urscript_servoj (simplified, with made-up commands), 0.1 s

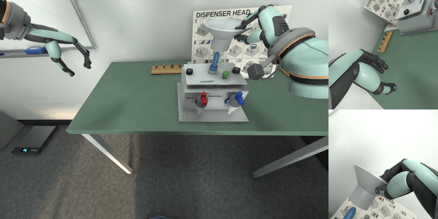R joints 96 77 -59 122 19 -56 115, 648 -120 271, 79 40 -47, 49 5 87, 0, tips 10 31 104, 21 40 105, 4 42 106. L joints 99 101 -48 109 132 -89 40, 530 310 222, -1 0 -100, -91 42 0, 34, tips 13 -16 105, 20 -62 106, 5 -63 105. Torso joints 95. Base. Camera 263 15 383, 64 14 -75, 15 -99 -5
right: servoj([1.6775, 1.3445, -1.0282, 2.1347, 0.3314, -0.9782, 2.0084])
right: rq_move(255)
right: set_thumb([0.010, 0.031, 0.104])
right: set_index([0.021, 0.040, 0.105])
right: set_middle([0.004, 0.042, 0.106])
left: servoj([1.7275, 1.7617, -0.8397, 1.8974, 2.3023, -1.5550, 0.7000])
left: rq_move(147)
left: set_thumb([0.013, -0.016, 0.105])
left: set_index([0.020, -0.062, 0.106])
left: set_middle([0.005, -0.063, 0.105])
set_torso([0.095])
set_base([0.000, 0.000, 0.0000])

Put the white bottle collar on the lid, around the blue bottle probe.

right: servoj([1.6707, 1.3392, -1.0310, 2.1408, 0.3250, -0.9862, 2.0028])
right: set_thumb([0.014, 0.047, 0.098])
right: set_index([0.017, 0.033, 0.101])
right: set_middle([0.004, 0.032, 0.100])
left: rq_move(148)
